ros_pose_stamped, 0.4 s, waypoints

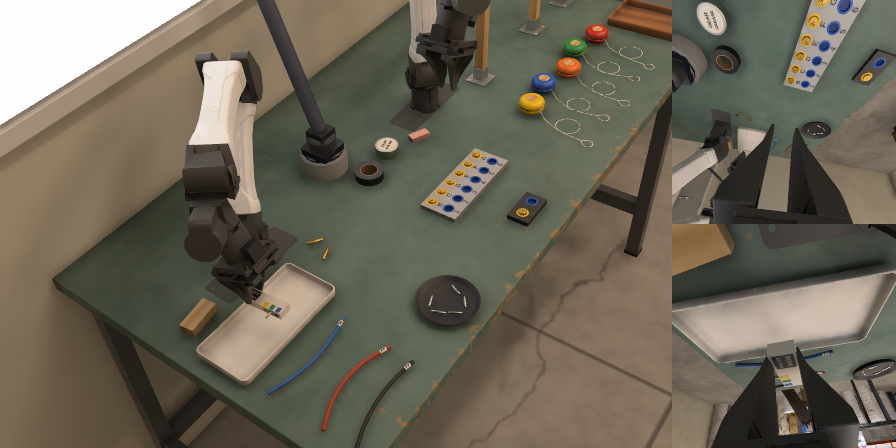R 165 -400 75, 43 4 -90, -5 100 2, 26. L 236 118 226, 3 -43 -90, 100 7 0, 22. Camera 903 -955 1081, -49 53 -69, 78 61 -9
right_pose: {position: {x: 0.1649, y: -0.3996, z: 0.0749}, orientation: {x: -0.022, y: 0.975, z: 0.014, w: 0.220}}
right_gripper: {position: 0.0258}
left_pose: {position: {x: 0.2359, y: 0.1180, z: 0.2265}, orientation: {x: 0.664, y: 0.715, z: -0.149, w: 0.161}}
left_gripper: {position: 0.0216}

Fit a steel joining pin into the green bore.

right_pose: {position: {x: 0.1609, y: -0.4038, z: 0.0560}, orientation: {x: 0.008, y: 0.977, z: 0.015, w: 0.211}}
right_gripper: {position: 0.0158}
left_pose: {position: {x: 0.2360, y: 0.1181, z: 0.2264}, orientation: {x: 0.664, y: 0.715, z: -0.149, w: 0.161}}
